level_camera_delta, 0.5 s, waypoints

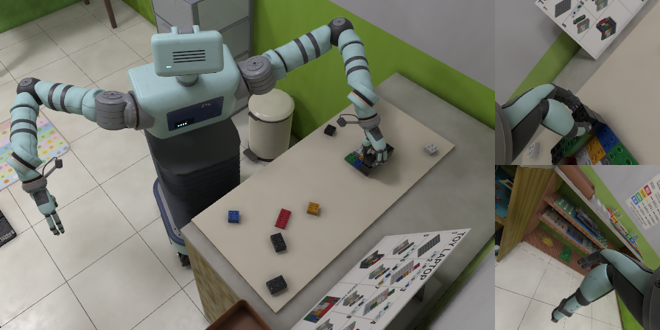R -576 1068 603, 0 100 0, 41 0 -91, 81, tips 13 -10 103, 18 89 104, 3 90 105. L 385 990 773, -1 100 0, -62 -1 78, 26, tips 13 -21 104, 20 -60 105, 6 -60 105. Base. Camera 1892, 0 80 60, 100 0 0

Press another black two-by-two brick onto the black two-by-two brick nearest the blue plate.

R500500500 L502503501501499499485t502478493i499511497m499511496 B500500500
